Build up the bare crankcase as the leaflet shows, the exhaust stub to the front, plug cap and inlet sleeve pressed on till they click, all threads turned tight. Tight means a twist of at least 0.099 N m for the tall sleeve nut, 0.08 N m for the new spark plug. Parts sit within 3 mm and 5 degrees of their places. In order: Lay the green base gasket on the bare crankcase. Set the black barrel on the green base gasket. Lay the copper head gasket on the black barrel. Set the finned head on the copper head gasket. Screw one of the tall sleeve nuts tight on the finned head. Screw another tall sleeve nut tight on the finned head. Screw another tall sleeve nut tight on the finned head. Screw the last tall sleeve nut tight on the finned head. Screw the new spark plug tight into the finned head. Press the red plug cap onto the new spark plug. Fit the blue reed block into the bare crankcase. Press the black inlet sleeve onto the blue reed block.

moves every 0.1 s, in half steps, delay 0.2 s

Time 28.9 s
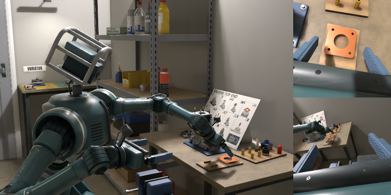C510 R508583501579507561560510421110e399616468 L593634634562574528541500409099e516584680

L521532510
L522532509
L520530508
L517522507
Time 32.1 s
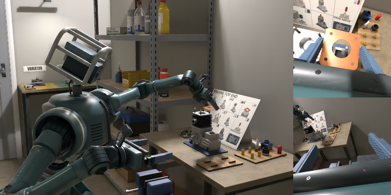C510 R508583501579507561561510421110e399616468 L585588682561574528542500409079e492571707

L477518554
L488512526
L495504509
hold
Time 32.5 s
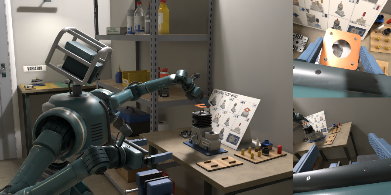C510 R508583502579507561561510421110e399616468 L578591699561574529542500409079e480575714

hold
hold
L500504500
L499508498
L499512498
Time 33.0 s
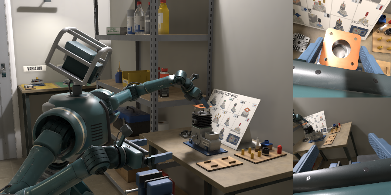C510 R508583501579507561560510421110e399616468 L578591700561574529542500409079e480575715

L500512500
L500512500
L500510500500502500500
L500510500
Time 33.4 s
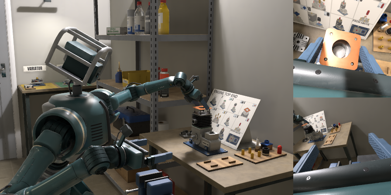C510 R508583501579507561560510421110e399616467 L578593700561574529542500409079e480576715

L500512500
L500512500
L500510500
L500510500
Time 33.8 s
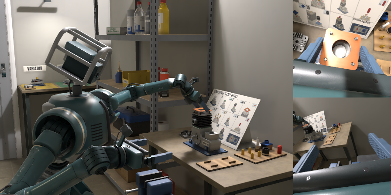C510 R508583501579507561560510421110e399616467 L578596700561574528542500409079e479576715

L500512500
L500512500
L500510500
L500508500
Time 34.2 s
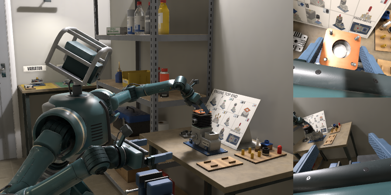C510 R508583501579507561560510421110e399616467 L578599700561574528542500409079e479577715

hold
L500500500
hold
hold
hold
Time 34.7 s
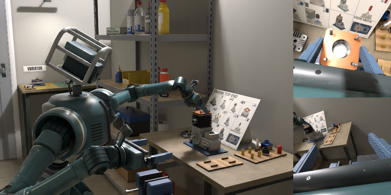C510 R508583501579507561560510421110e399616468 L578599699562574528542500409079e478577715

hold
hold
L500500500500500500513
L498500501
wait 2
